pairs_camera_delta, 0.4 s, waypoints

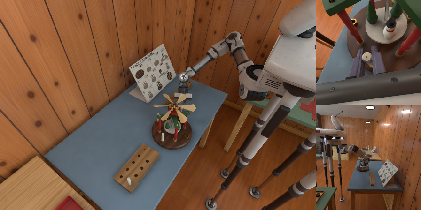R 153 45 1181, -7 100 0, -100 -7 6, 15. Base. Camera 990, 0 -70 -72

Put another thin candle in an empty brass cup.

position x=+0 y=+13 z=+11 rotation rx=+0.0 ry=+0.0 rz=+0.1 grip=-14 | base forward=+0 left=+0 turn_left=+0.0
